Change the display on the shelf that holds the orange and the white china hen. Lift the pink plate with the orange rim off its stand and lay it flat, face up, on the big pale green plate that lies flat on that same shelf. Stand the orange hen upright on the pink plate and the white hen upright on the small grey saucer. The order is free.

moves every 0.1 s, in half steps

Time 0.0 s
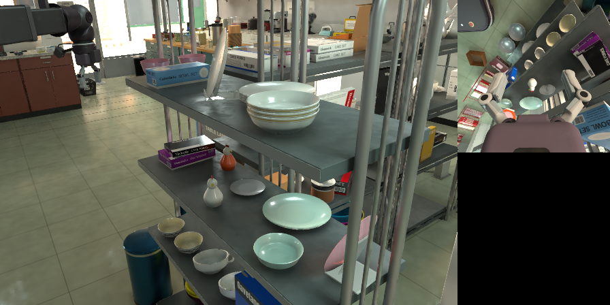C522 R390552529500600500521500598070e384503506

hold
R500502500
R500506500
R500514500e500514500
R500520500e500522500
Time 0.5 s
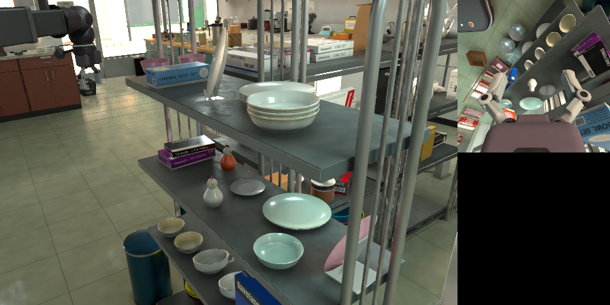C522 R390554529500600500521500598070e384505506

R500528500e500528500
R500534500e500534500
R500542500e500540500
R500546500e500544500
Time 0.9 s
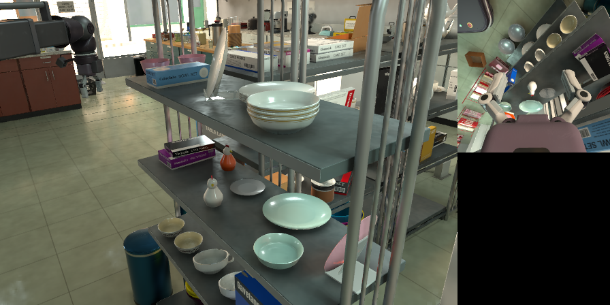C522 R390561530500600500521500598070e384512506

R502552500e500546500
R502558500e500544500
R500558500e500544500
R500558500e500544500
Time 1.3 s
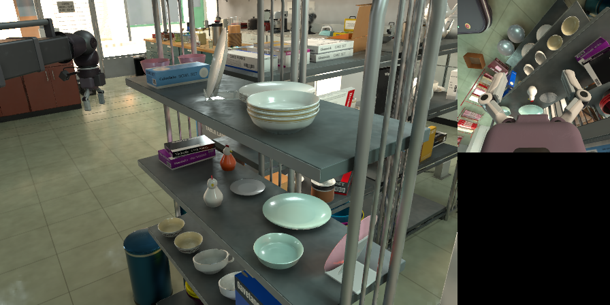C522 R390571530500600500521500598070e384522506

R500558500e500544500
R500558500e500544500
R500556500e500544500
R500560500e500544500
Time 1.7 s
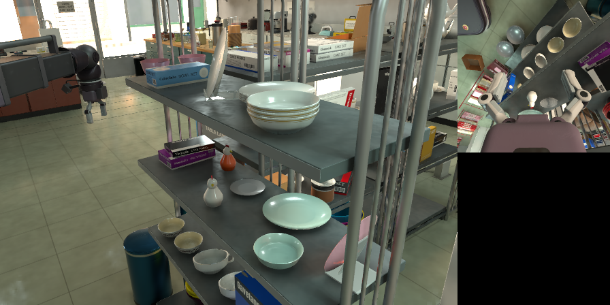C522 R390581530500600500521500598070e384532506

R502560500e500544500
R502560500e500544500
R500556500e500544500
R500556500e500544500
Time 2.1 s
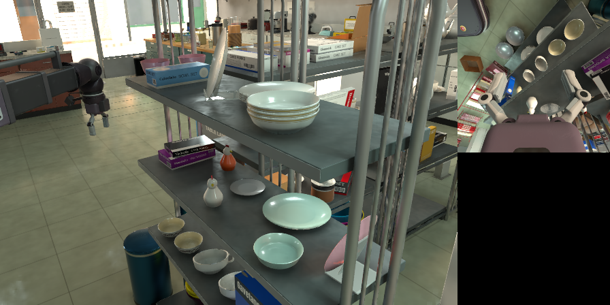C522 R390591530500600500521500598070e384542506

R500558500e500544500
R500558500e500544500
R500558500e500544500
R500560500e500544500
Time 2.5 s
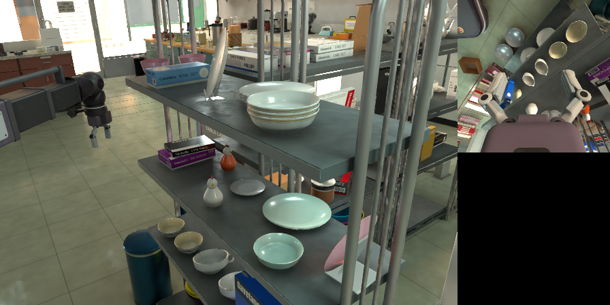C522 R390601530500600500521500598070e384552506

R502556500e500544500
R502556498e500544500
R500556498e500544500
R500556500e500544500
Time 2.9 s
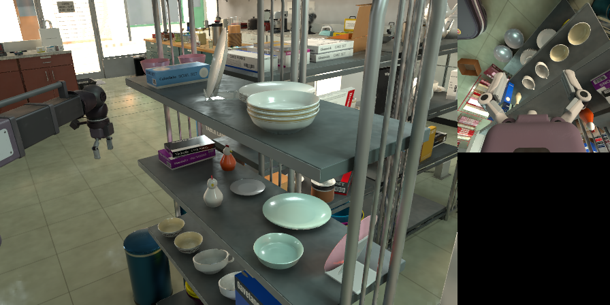C522 R390611529500600500521500598070e384562505

R500558500e500544502
R500558500e500544500
R500556500e500544500
R500558500e500544500
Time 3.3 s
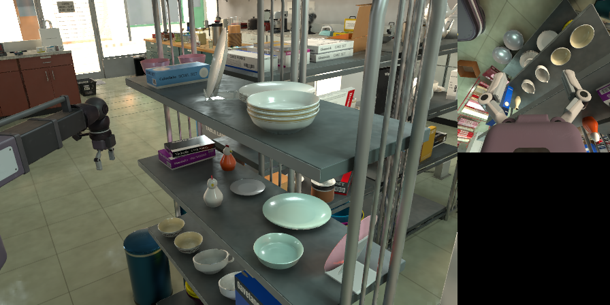C522 R390621529500600500521500598070e384572506

R500558500e500544500
R500556500e500544500
R500556500e500544500
R502556500e500544500
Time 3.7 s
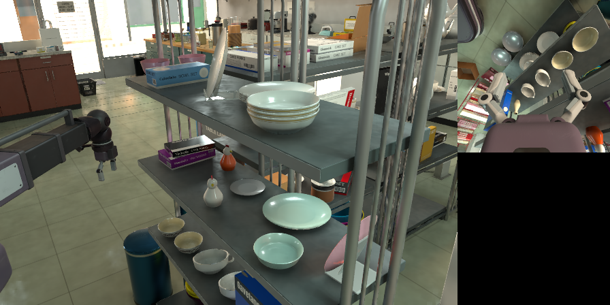C522 R390631529500600500521500598070e384582506

R502556500e500544500
R500556500e500544500
R500554500e500544500
R500548500e500544500
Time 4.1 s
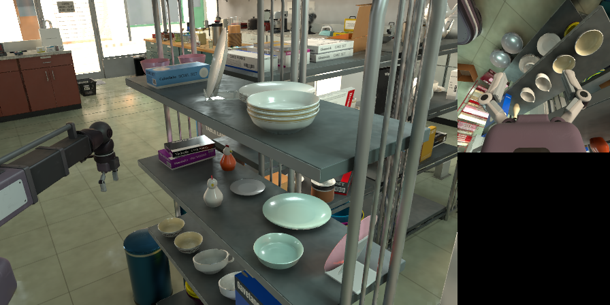C522 R390641529500600500521500598070e384592506

R500540500e500540500
R500528500e500528500
R500516500e500516500
R500508500e500508500
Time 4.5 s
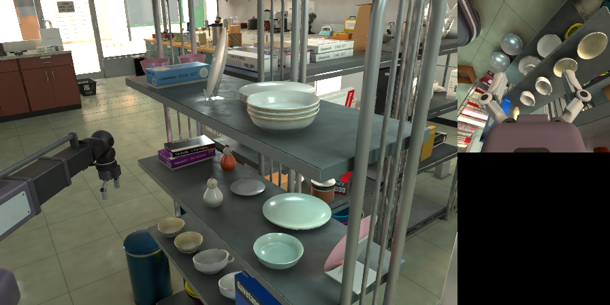C522 R390648530500600500521500598070e384599506

hold
hold
R503500497
R505500495500500500497
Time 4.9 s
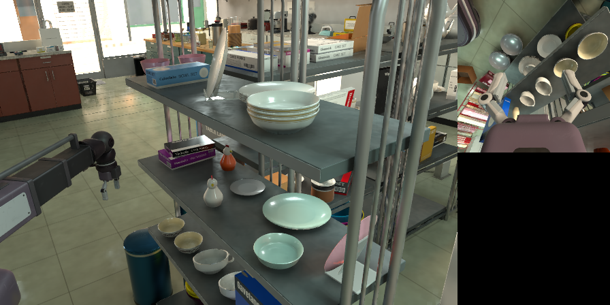C522 R390648529500600500521500598070e384599505

R511500487502500500500
R522498479504498499496
R535498465508498498500
R549500452509496496500
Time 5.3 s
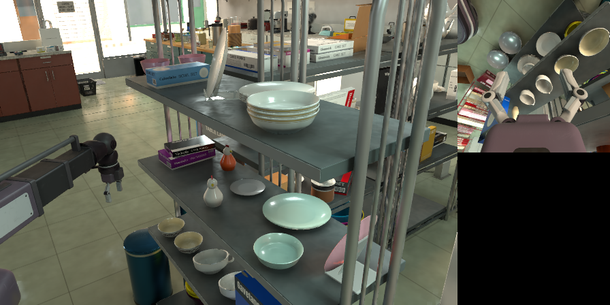C522 R394648525501600503520497598066e387599500

R564500438511496495500
R578498429515494493500
R589494422516494490500
R594494419516494488496
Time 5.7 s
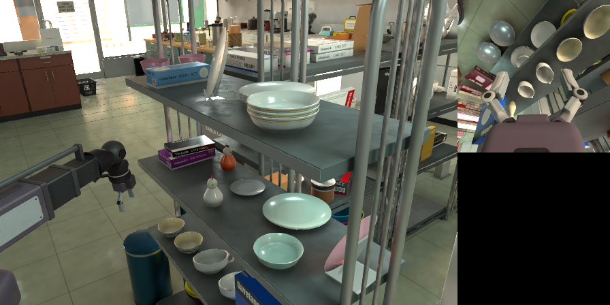C522 R410647510505599513516486598066e398599481

R599492420518492488500
R599492422517492486496
R600490424516494482500
R601488428514494480500
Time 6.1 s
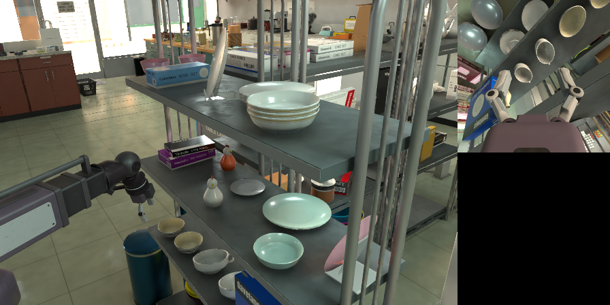C522 R431646493514596526509473596060e411599460

R601486428514494478500
R601486430514494478497
R599486428511494477500
R598484426509496475500
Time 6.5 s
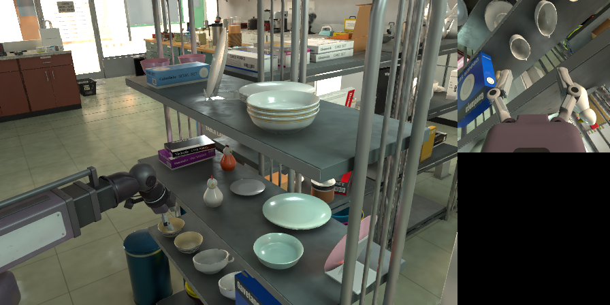C522 R452643478526589536499463593057e423599442

R598480424508496473500
R597478423506496474500
R594478417504498472500
R589476414504498472496
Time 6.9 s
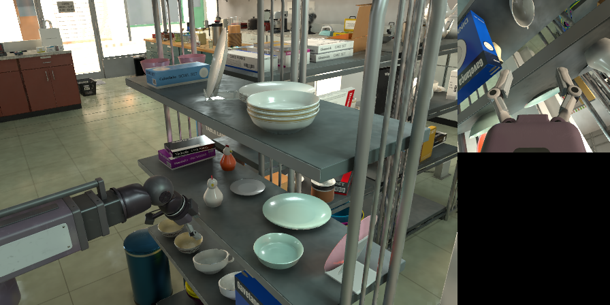C522 R473639461541581542489459591057e433599426

R586476411504498470500
R583474407502500471495
R578474402500502471500
R573472397497502470500
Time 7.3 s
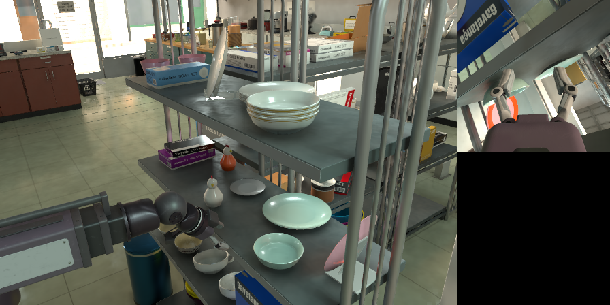C522 R490633441556570543480461590052e440599409

R566472395495502468500
R560472392495502468497
R550472394493504471500
R545472400492504473500
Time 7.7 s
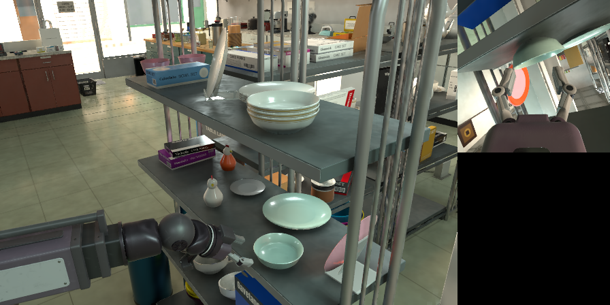C522 R502628418571558540474469591049e444599391

R546474414493504477500
R555478428494504481497
R570484449495504485500
R583488467495502489500
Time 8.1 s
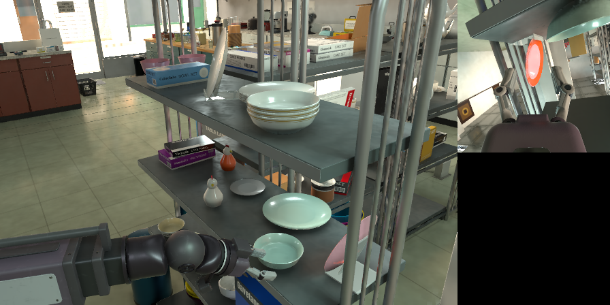C522 R514623402579549536472477593046e451599381

R587492484496502493500
R579494494497502495500
R560496503
R540498503500500500497
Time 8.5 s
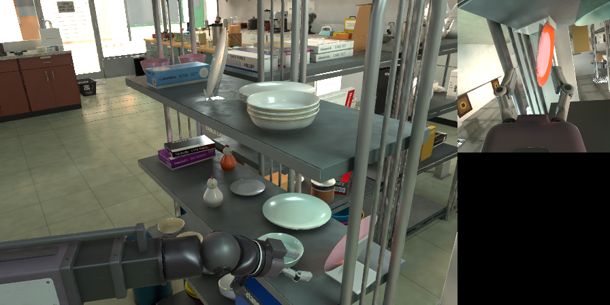C522 R530622401582546534472480594046e466599380

R519500502500500500500
hold
hold
hold
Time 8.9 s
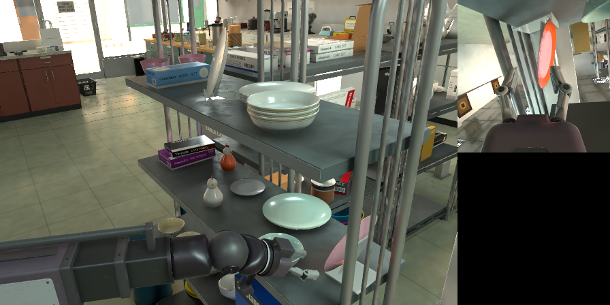C522 R533622401582547534472480594043e468599380

hold
R516496507500500498500
R536494514499500496493
R556494522499498496500
R567494526501498496490
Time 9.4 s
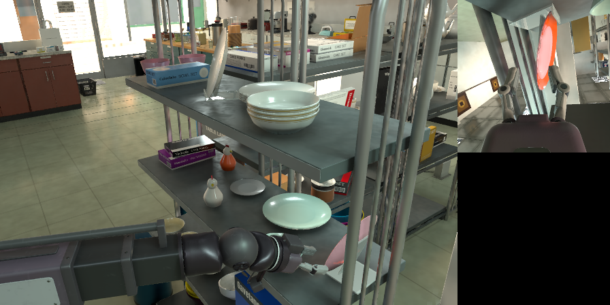C522 R539621403583545534471482594037e475599382

R560494521
R544498515500500498496
R528498508
R520498506
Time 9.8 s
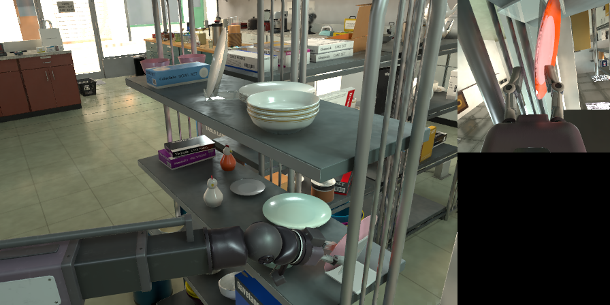C522 R550620407583543535470482594029e485599386

R509500504
R502500502
hold
R500500498500500500472
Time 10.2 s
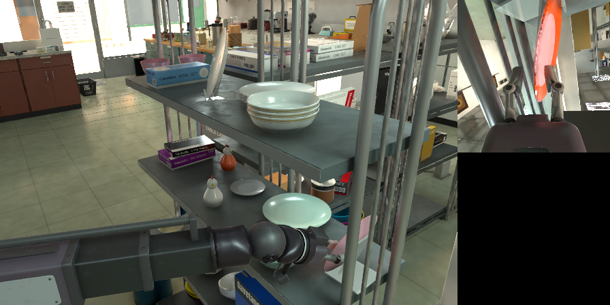C522 R551620407583543535470482594029e486599386

hold
hold
hold
hold
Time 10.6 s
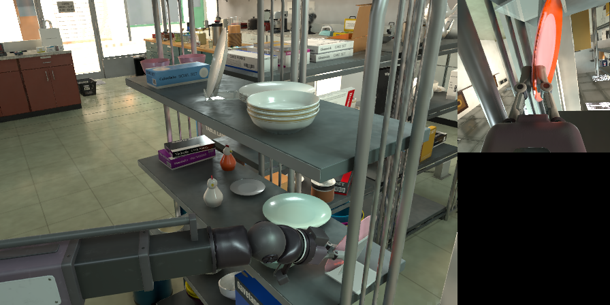C522 R551620407583543535470482594004e486599386

hold
R500498502
R502494502503500497500
R505486503506500492500
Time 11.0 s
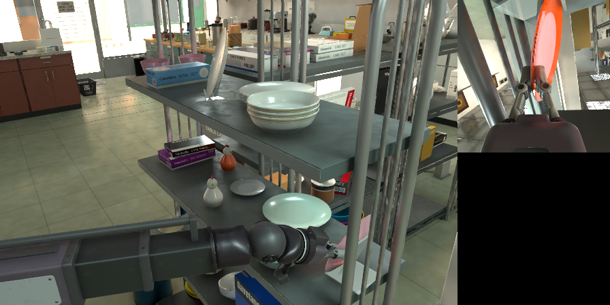C522 R551620408584542535470481594004e486599386

R507478505509500488500
R508472506511500485500
R508474506509500488500
R505478503508500490500
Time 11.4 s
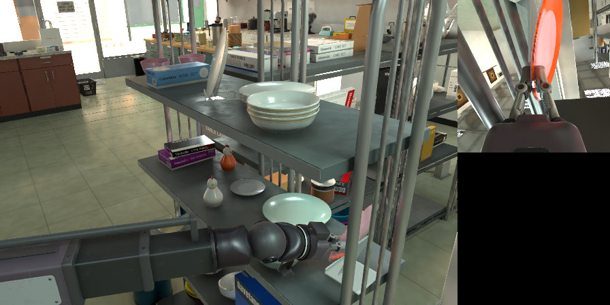C522 R553615409587532538468478592004e486599386

R502486502
hold
hold
R500496500502500498500
hold
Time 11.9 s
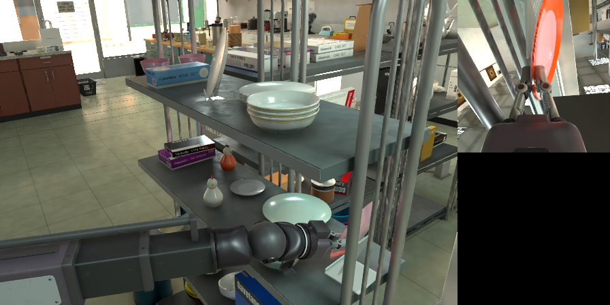C522 R553614409587530538468477592004e486599386

hold
R498498502502500500500
R496498509506500501500
R491496525513502503500
R487494540522504505500
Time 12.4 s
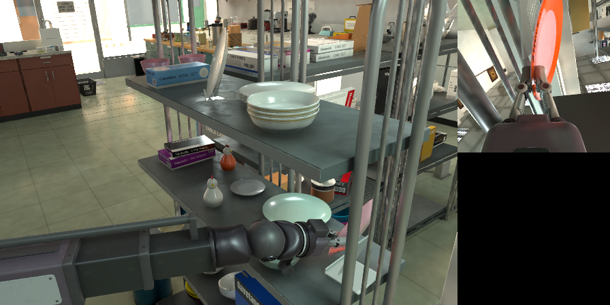C522 R552614411587530539469472591004e486599388

R481494553528506508500
R477494561533506511500
R473494563535506510500
R473492563535506510500
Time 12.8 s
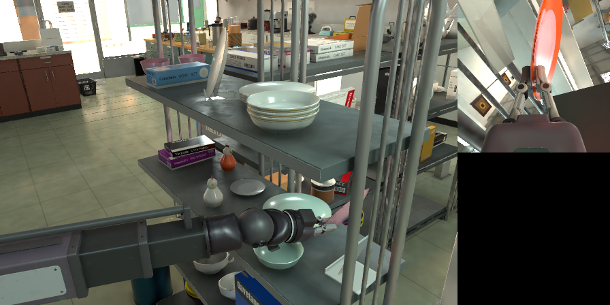C522 R548613424587527541476450583004e482599397

R471492564534506513500
R471492562536506514500
R469492562536504514500
R469494562536504512500
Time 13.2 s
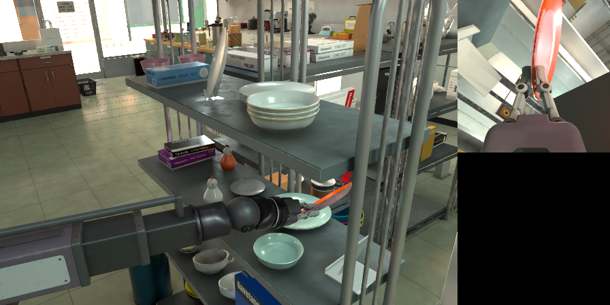C522 R542612437586526544486429569004e477599407

R473498562532506515500
R475506563531506520500
R480512564529506526500
R484518563525506529500
